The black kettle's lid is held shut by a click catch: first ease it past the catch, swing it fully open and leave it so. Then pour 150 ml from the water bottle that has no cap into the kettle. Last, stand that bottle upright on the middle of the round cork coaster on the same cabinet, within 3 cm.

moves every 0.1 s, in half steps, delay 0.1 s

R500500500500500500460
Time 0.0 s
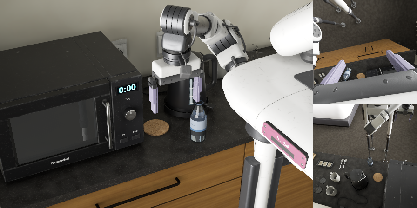C532 R515673526500600500409500458110e552658595

R500502507497504501460
R500506519493508503460
R499514539489514507500
R500522558482522510500
R500528577476532513460e592562561
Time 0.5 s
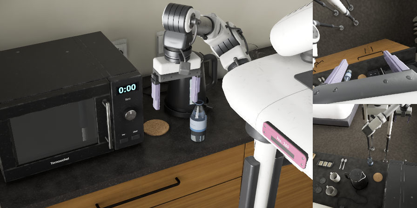C532 R515675533495600492406493467082e559665602

R499532593472538516468e626562558
R499534602470540519500e647564547
R496534603468540518500e641572534
R495534605468540518500e637570518
R496532607468542518500e617576508
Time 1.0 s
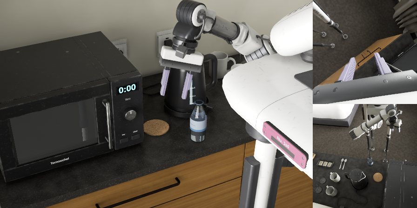C532 R514683556476593472403476502050e586679612

R498532607468542518500
R497532608470542519500
R500530612472542516500
R506526616474542512500
R514522619479542508500
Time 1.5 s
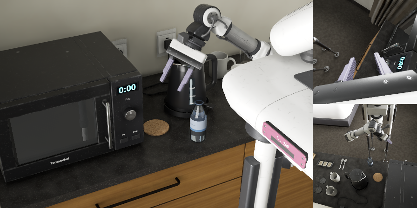C532 R514692588448577462418469548050e613705612

R520522625484542504500
R524520629486544501500
R526520631485544498500
R529518630485544498500
R529518630487544499500
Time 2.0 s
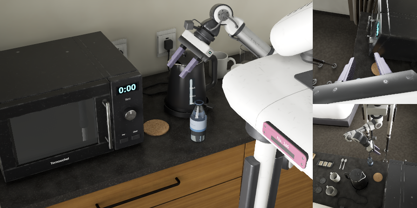C532 R520698621435571474444478580050e623712608

R529518633488544497500
R529518633486544496500
R529518633485544498500
R528518632487544499500
R528516627488542497500
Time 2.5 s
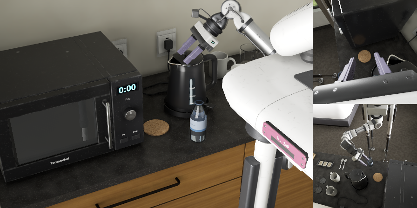C532 R528703655429570491478491597050e624711608

R526516619488540497500
R522514602489534498500
R517510583493528500500
R510504553496518500500
R503500523
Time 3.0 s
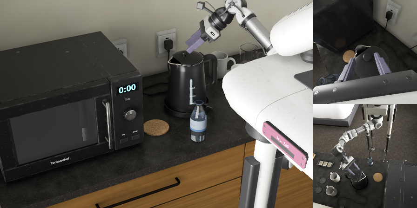C532 R534706679429571504505500600050e619706610

hold
hold
hold
hold
R495508497
R488516493
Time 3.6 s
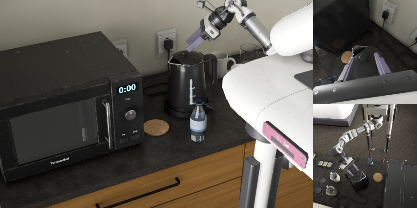C532 R533706679430571504506500600050e619706610

R484524492
R484526492
R486524496
R491518499
R496510500
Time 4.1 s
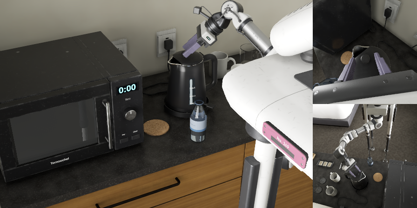C532 R530712678430571504506500600050e619710610

hold
hold
R500498500500500500465
hold
hold
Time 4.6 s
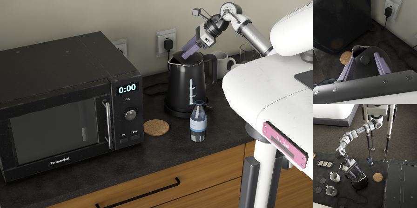C532 R529713678430571504506500600041e619710610

hold
hold
hold
hold
hold
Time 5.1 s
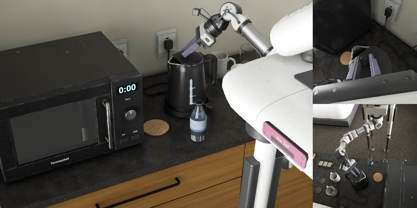C532 R529713678430571504506500600023e619710610

R501498498499500502500
R500496500496500507500
R503492499495500511500
R504488500494500513500
R504486500493500515500
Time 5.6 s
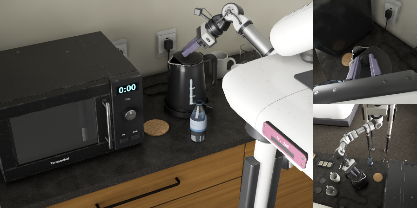C532 R530711678425566502506503600023e619712610

R504488500493500515500
R504492500495500511500
hold
hold
R504490500495500509500
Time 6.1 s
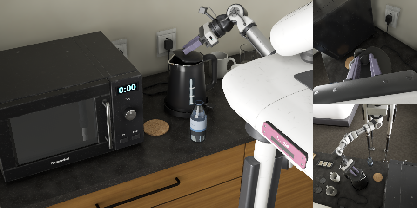C532 R530710678420560500505507600023e620715610

R510482503489500519500
R513476506483500527500
R516476505482498529500
R517478506482498529500
R519478507482498529500
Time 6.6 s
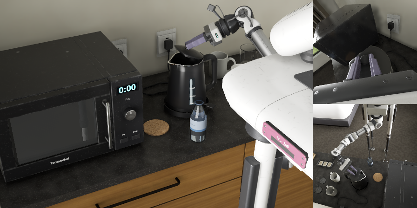C532 R533705680409541492501521598023e618720610

R521480508482498529500
R523482509482498529500
R523484509484498530500
R524484510484498530500
R527486509484498530500
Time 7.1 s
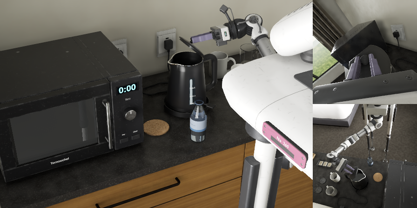C532 R538700682402516487493534594023e617726609

R527488509484496530500
R527492509484496530500
R527494509484496530500
R527496509484496530500
R526498511485496528500
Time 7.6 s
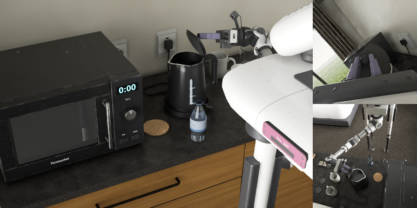C532 R545698685403483484478545587023e612734609

R521500508487496525500
R516500505491496518500
R511500502494498513500
R508500502498498508500
R504500500498498503500
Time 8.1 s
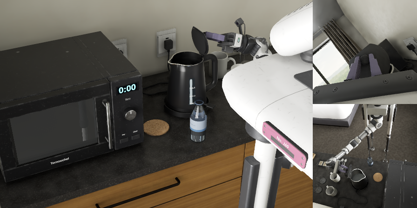C532 R549698687407467484470547583023e610737608

hold
hold
R501500498500500500517
hold
hold
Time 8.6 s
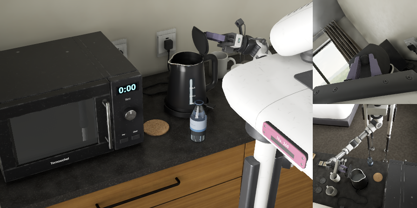C532 R549698687407467484469547583023e610737608

hold
hold
hold
hold
hold
R508500502500500500540
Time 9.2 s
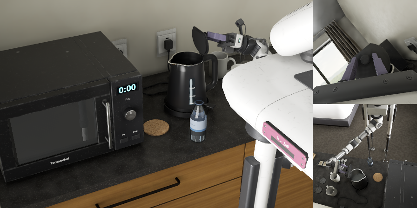C532 R549698687407467484469547583040e610737608

R516502505500500500540
R527506502501500498540
R533512496504500498540
R537524478509500494540
R535538458514500488539
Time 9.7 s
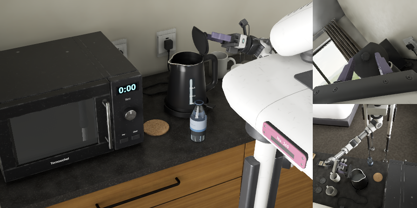C532 R554699687407468484469546583061e611736608

R525554431520500482500
R516562412525500478500
R509570397526500476500
R503574392529500475500
R494576391530500478500
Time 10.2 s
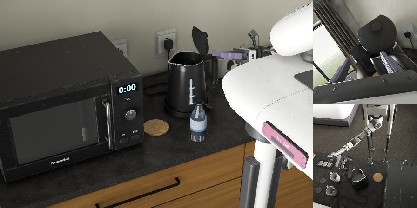C532 R560713669403486480476535591088e623751596

R488574392529502480500
R482576395527504483500
R479576396528504484500
R478572402527504486500
R480564410523504488500e479562419
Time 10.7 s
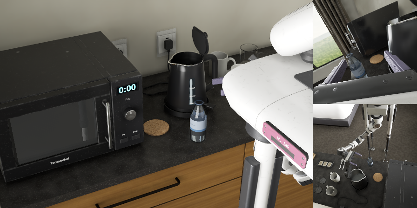C532 R556734639402508483484512598100e626776570

R484552427520502491500
R488540446514502492500
R493524470509500494500
hold
hold
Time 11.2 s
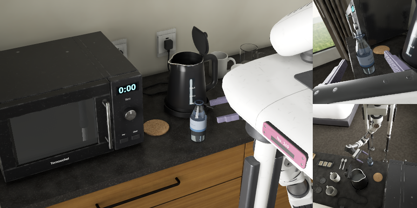C532 R553744625402516488487500599100e621784558

hold
R487510499
R470520496
R447534491
R434542490
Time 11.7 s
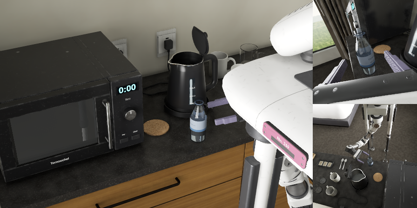C532 R550746624402517487487500599100e620785558

R431542491
R440534491
R455520494
R468510495
R485504498
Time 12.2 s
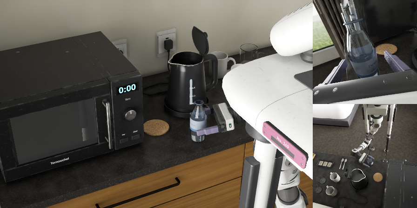C532 R534755622402517487486500599100e610790554

hold
R500500500
hold
R500500500500500500460
R500500500500500500460
R500500500500500500460
hold
R500500500500500500460
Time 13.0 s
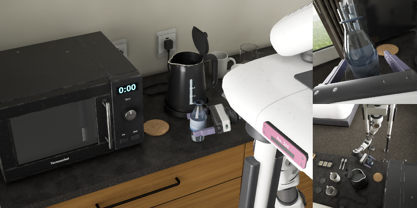C532 R533755622402517487487500599088e609790554

R500500500500500500467
hold
hold
hold
hold
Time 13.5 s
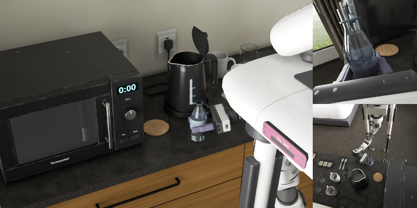C532 R533755622402517487487500599054e609790554

R500490500
R500480500
R496466502499504502500
R492456505496508502500
R484446511493514503500
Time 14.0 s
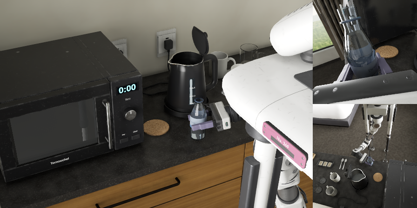C532 R532752622402517488487500599053e611789555

R476442516491520504500
R468444522487526506500
R462446528484532507500
R460448532484536507500
R462450535482536506500
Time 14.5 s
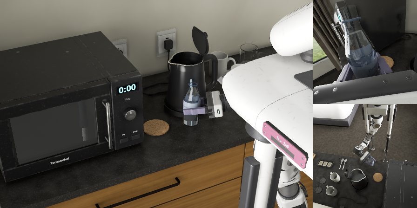C532 R524737627401513508509511599053e611787561

R467456543481536505500
R472462553481534505500
R478466564479534504500
R481472573477534503500
R485474575476532502500
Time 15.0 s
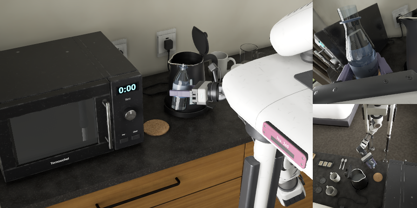C532 R517727639406514532535527590053e611783569

R488476574476530502500
R491476565474526505500
R493478550471522508500
R495478532469514512500
R497478517468508514500
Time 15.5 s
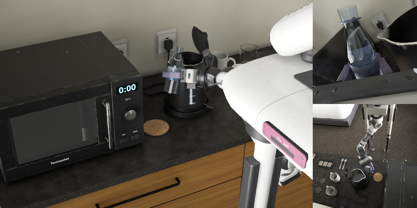C532 R513721656416521550554550568053e609772585

R500478507469504516500
R502478501471502517500
R501480498475500515500
R500484500482500510500
R500490500490500505500
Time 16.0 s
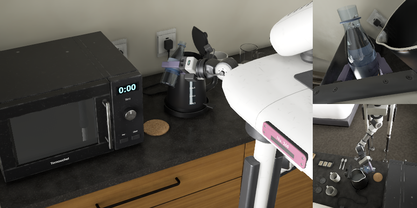C532 R513716658415523547547572551053e607769589

hold
hold
hold
hold
hold
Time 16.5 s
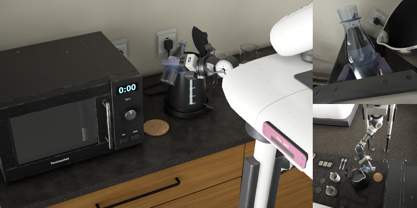C532 R513715658414523546546574549053e607769589

hold
hold
hold
hold
hold
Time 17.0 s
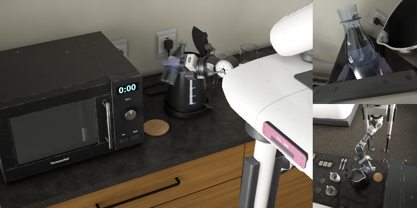C532 R513715658414523546546574549053e607769589

hold
hold
hold
hold
R500498500495500504500
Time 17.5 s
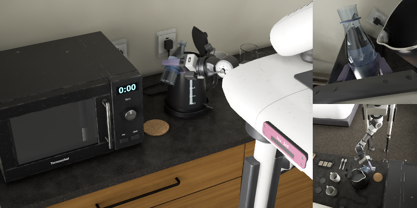C532 R513715658414523546546574549053e607769589

R502496501488500509500
R500494500478500513500
R501492498475500515500
R497490493472500516500
R495488492472500516500
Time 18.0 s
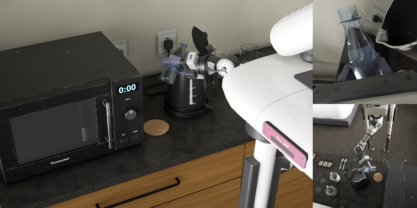C532 R513714658412521543539585537053e605769590

R494486491472500516500
R496484491471500517500
R496482491471500517500
R497482493472500518500
R498484496475500515500
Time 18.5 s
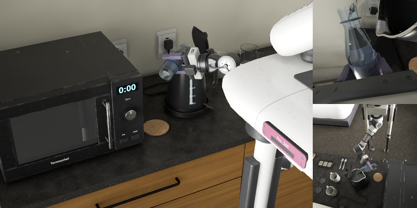C532 R512711656410519538527595515053e604769591

R501484498477500514500
R500488500485500510500
R500492500490500505500
hold
hold
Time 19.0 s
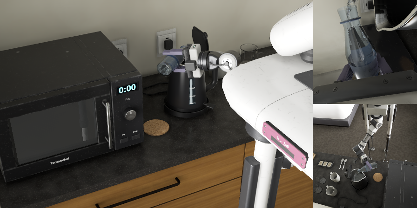C532 R511708655408516535517599497053e602768591

R500500500499500502500
hold
hold
hold
hold
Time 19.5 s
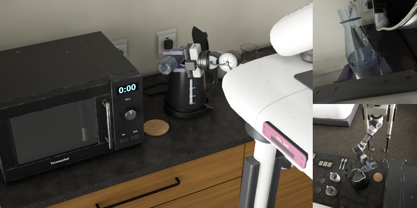C532 R511708655408516535516599497053e602768591

hold
hold
hold
hold
hold
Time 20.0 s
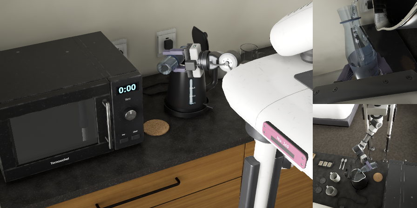C532 R511708655408516535516599497053e602768591

hold
hold
hold
hold
hold
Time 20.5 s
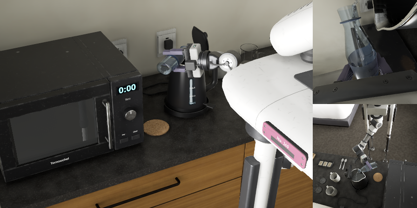C532 R511708655408516535516599497053e602768591

hold
hold
hold
hold
hold
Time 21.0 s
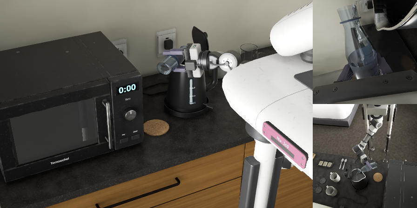C532 R511708655408516535516599497053e602768591

hold
hold
R500502500507500497500
R500506500514500492500
R502512501522500487500
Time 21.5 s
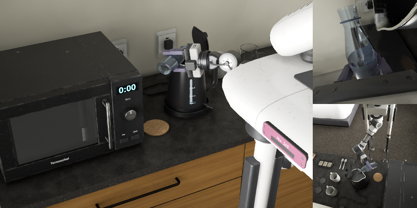C532 R511708655408516535517598500053e602769591

R502516501527500483500
R502518504530500481500
R503518507533500480500
R506516509532500482500
R506514509532500482500
